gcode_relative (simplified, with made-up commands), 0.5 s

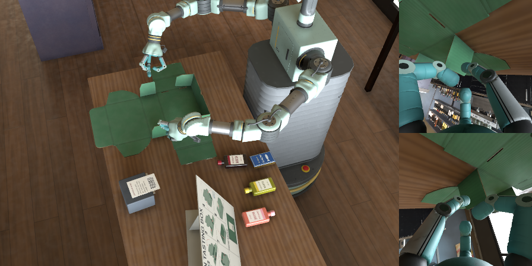R 690 -174 85, 32 54 -78, -21 84 49, 9, tips 0 0 147, 16 10 108, -16 9 108. L 691 192 87, 32 -54 -78, 21 84 -50, 10, tips 0 0 147, 17 -10 108, -16 -10 108. Base. Camera 906 1322 1586, -18 -58 -80, -96 29 1

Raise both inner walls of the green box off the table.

T1 G91 G1 X-10.8 Y-15.4 Z5.2 A-5.4 B2.0 C-2.4 S9.4
T2 G91 G1 X-10.8 Y15.9 Z5.8 A5.9 B2.0 C2.5 S9.8
